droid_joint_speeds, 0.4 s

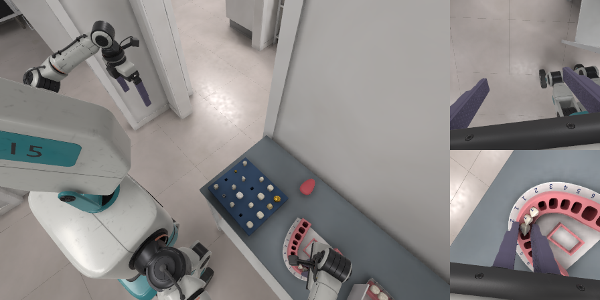R joints 90 102 -95 106 -91 86 -105, 304 -548 906, 0 0 -100, 94 33 0, 21. L joints 124 61 -93 100 112 -113 43, 400 330 1145, 0 0 -100, 0 -100 0, 128. Torso joints 363. Base. Camera 131 -388 1786, 37 35 -86, 62 -78 -5

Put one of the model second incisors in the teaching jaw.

[0.04, -0.01, 0.15, 0.00, 0.06, 0.19, 0.03, 0.84, 0.00, 0.00, 0.00, 0.00, 0.00, 0.00, 0.00, 0.00, 0.000, 0.000, 0.000, 0.000]
